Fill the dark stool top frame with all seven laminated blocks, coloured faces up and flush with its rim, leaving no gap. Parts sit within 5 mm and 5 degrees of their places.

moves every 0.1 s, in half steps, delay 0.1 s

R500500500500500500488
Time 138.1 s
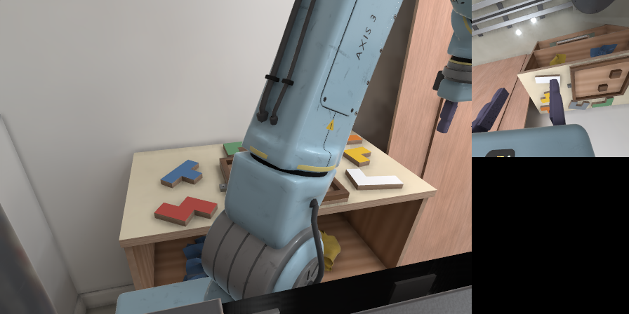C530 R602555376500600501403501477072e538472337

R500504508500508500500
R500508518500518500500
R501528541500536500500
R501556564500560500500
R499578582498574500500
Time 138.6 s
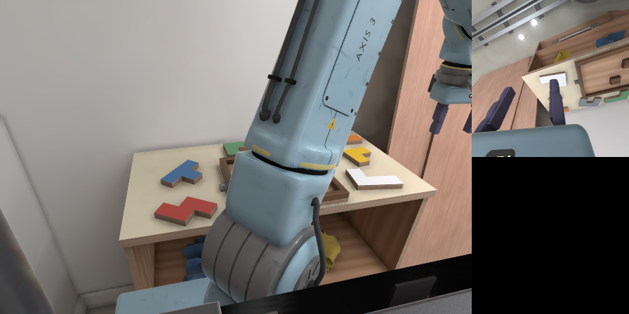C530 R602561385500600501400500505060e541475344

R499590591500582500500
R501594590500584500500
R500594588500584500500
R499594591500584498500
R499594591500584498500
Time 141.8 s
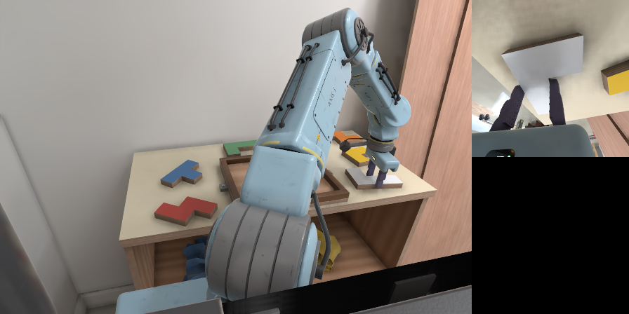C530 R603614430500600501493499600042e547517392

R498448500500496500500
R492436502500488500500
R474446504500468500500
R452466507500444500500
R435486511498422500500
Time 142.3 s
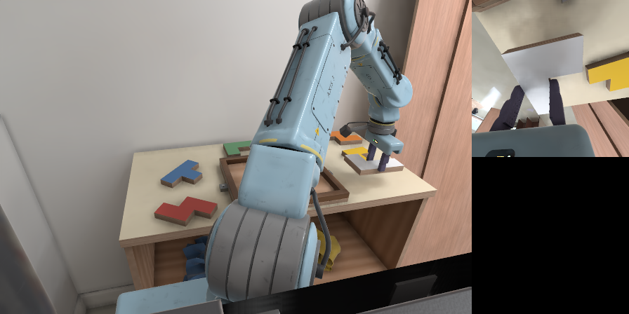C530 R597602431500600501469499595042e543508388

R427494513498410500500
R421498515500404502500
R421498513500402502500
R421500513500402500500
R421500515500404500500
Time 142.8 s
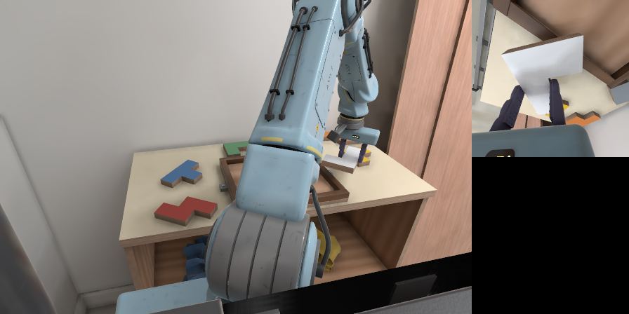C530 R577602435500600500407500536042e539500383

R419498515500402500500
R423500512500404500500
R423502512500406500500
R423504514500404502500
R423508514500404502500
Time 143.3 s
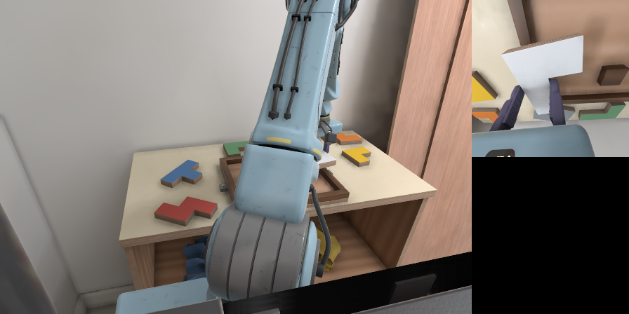C530 R555602438500600500415500447042e535497381

R423510514502404500500
R421512513502404500500
R423510514500404500500
R427510513500408500500
R431510512500416502500
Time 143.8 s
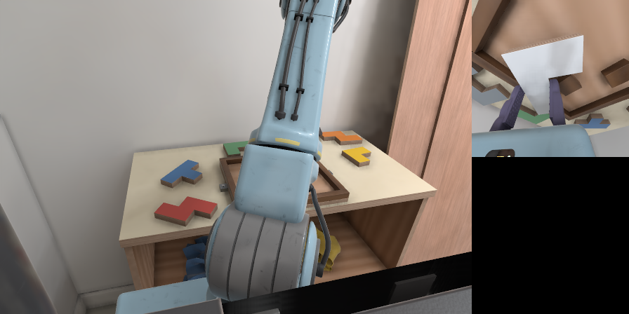C530 R534605442501600500489501401042e533498383

R447508509500436502500
R470504505500462500500
R486502501500482500500
hold
hold
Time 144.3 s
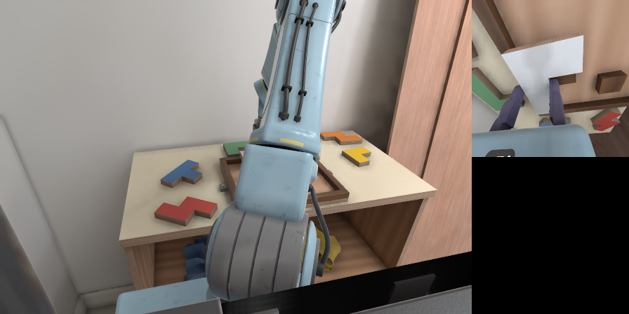C530 R526606444501600501523500403042e532499385

hold
R502502501
R504506501
R504510501
R502510501
R500512502
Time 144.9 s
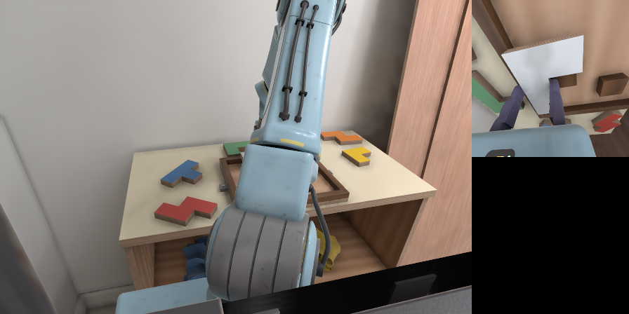C530 R527608444500600500523500403042e533501386

R500514500
R500514500
R498512500
R498508500
R498506500
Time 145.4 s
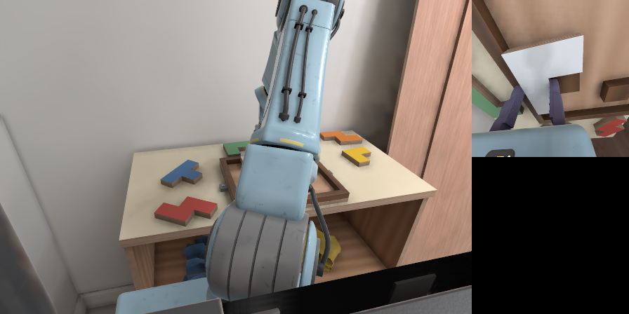C530 R526612444501600500523500403042e533503387

R498504500
hold
hold
R500500500500498500517
hold
hold
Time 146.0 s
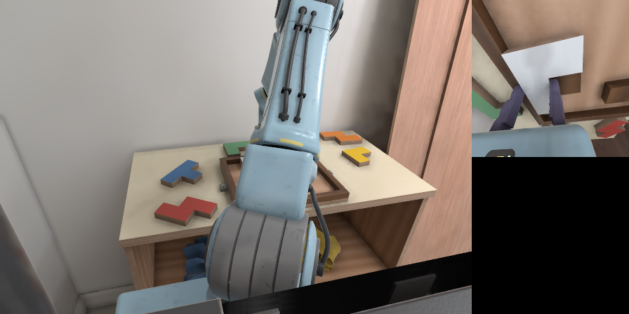C530 R526612444501600501524500403051e533503388

hold
hold
hold
R500486498
R499472496500502500500
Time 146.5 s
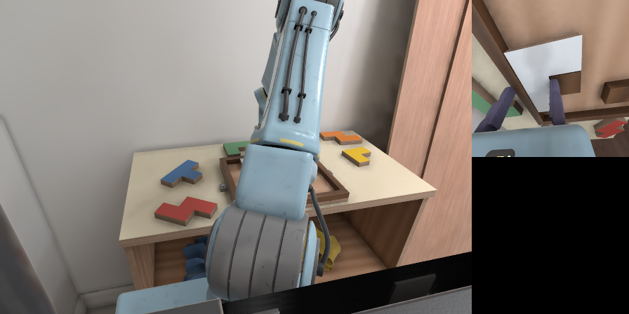C530 R526610444501600501524500403059e532502387

R490460486500504500500e482468477
R477458473500508500500e475460471
R455470449500516500500
R437488427500522500500
R424498413500526500500
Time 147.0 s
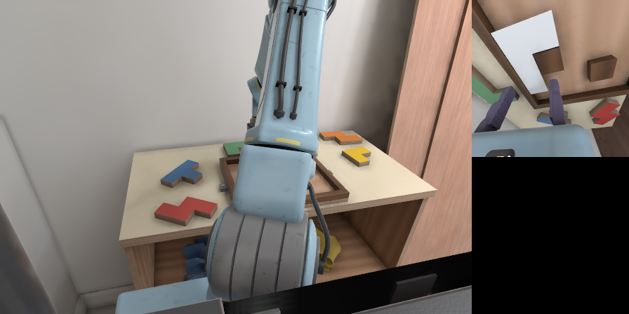C530 R517603433500600501512501401059e525492379

R422500407498528499500
R422500405498528500500
R422502407500528500500
R422510407500528500500
R420516408500528500500
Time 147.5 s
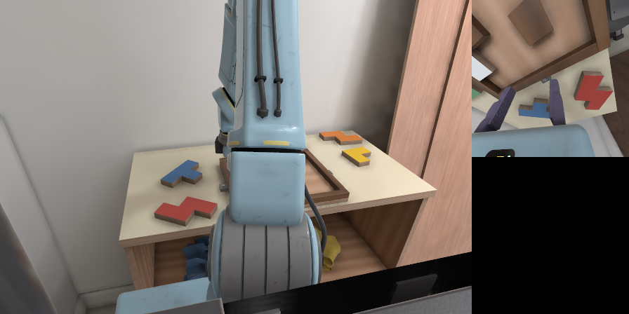C530 R496604408500600501486501401059e508483369

R425520411500526500500
R431522416498524500500
R448518438498518500500
R468510462500512500500
R486504485500506500500
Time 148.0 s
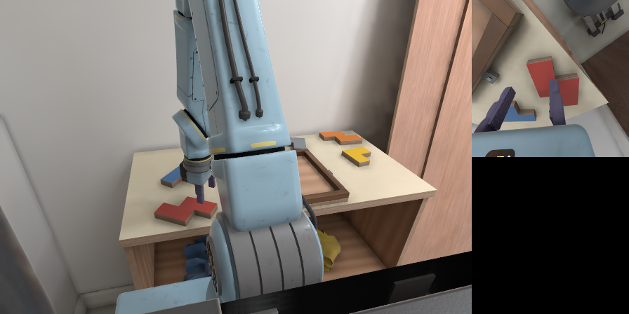C530 R480609389500600501466501406059e492481364

hold
R500502500
hold
R500502500
R499510502
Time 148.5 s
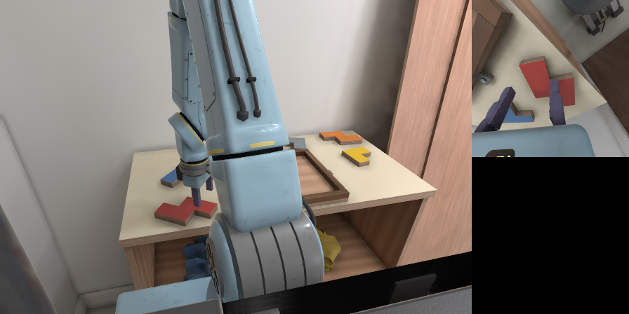C530 R479610389500600501466501406059e492481364

R499522502500502500500
R499534502
R498538500
R498530500
R500520500
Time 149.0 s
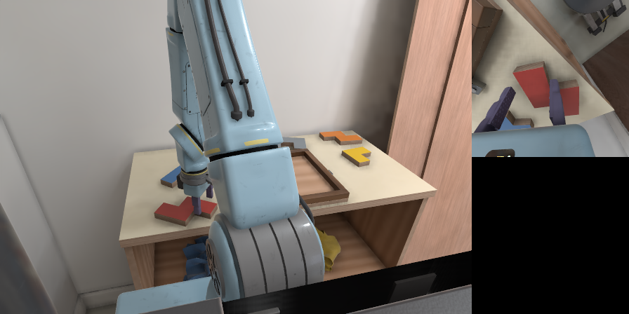C530 R479618389500600500465501406059e487487371

hold
R500502500
hold
hold
R500500500500500502470
hold
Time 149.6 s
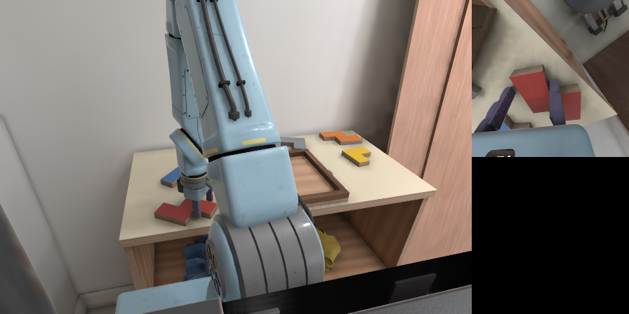C530 R479618389500600501465501406059e487488372

R502500500500500500500
R500500500
hold
hold
R500498500
R500484500
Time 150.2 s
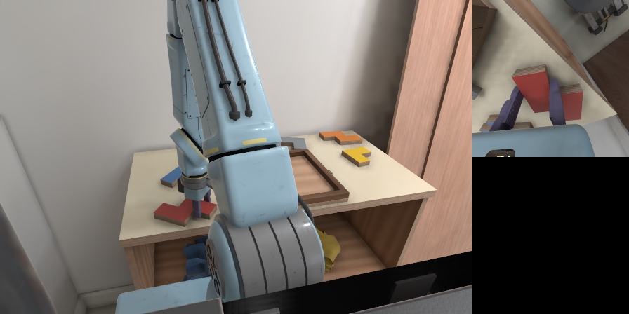C530 R479618389500600501465501406042e487488372

R500468500
R503448503500502500500
R509436510500508500500
R527444528500522500500
R545464549500538500500
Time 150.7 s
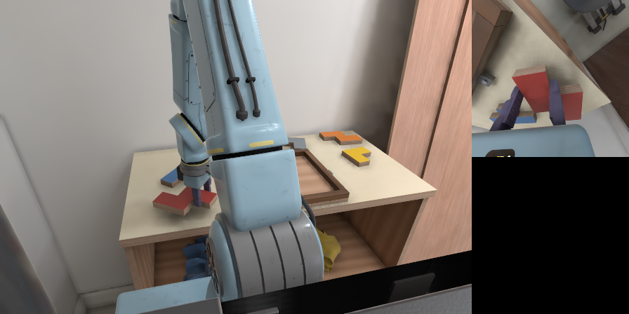C530 R482605392500600501458501409042e495480362

R560484570500552500500
R568496578500560500500
R573506583500564500500
R573512581500564500500
R570516580500562500500
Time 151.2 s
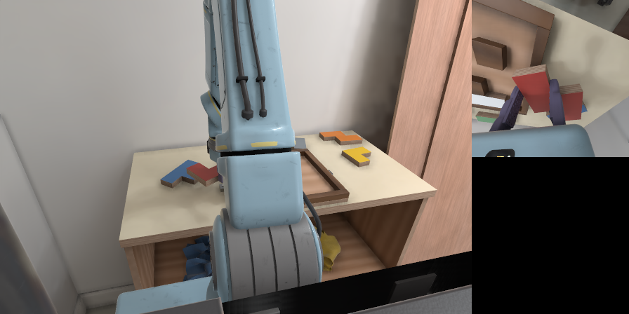C530 R498604410500600500420500440042e504484371

R565520573500556498500
R547518552500540498500
R528512532502526500500
R514506515502512500500
hold
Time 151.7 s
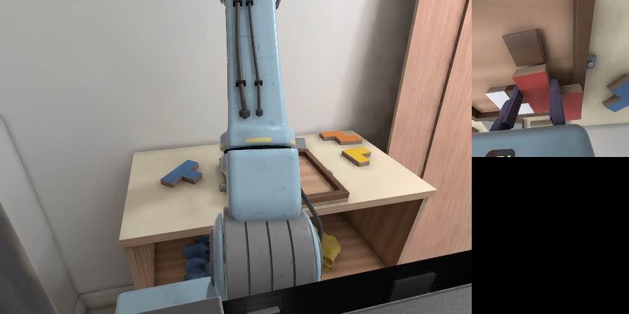C530 R511608425500600500403500475042e507490379

R498500500500500500500
hold
hold
R500502498
R500504498502500501500
R500506500
